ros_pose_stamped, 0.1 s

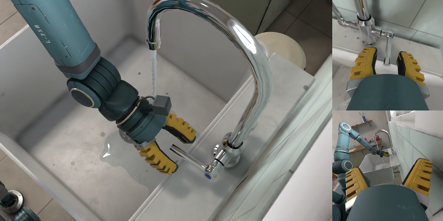R 460 -89 657, 2 100 -7, 99 -3 -11, 87. L 413 526 368, 84 13 -53, 15 -99 0, 45. Camera 509 352 975, -25 33 -91, 77 64 3
right_pose: {position: {x: 0.4596, y: -0.0890, z: 0.6573}, orientation: {x: -0.549, y: -0.483, z: -0.460, w: 0.503}}
right_gripper: {position: 0.0870}
left_pose: {position: {x: 0.4130, y: 0.5265, z: 0.3684}, orientation: {x: -0.871, y: -0.066, z: -0.485, w: 0.038}}
left_gripper: {position: 0.0454}

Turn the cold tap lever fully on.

right_pose: {position: {x: 0.4596, y: -0.0889, z: 0.6572}, orientation: {x: -0.549, y: -0.483, z: -0.460, w: 0.503}}
left_pose: {position: {x: 0.4131, y: 0.5265, z: 0.3682}, orientation: {x: -0.871, y: -0.066, z: -0.485, w: 0.038}}
left_gripper: {position: 0.0440}
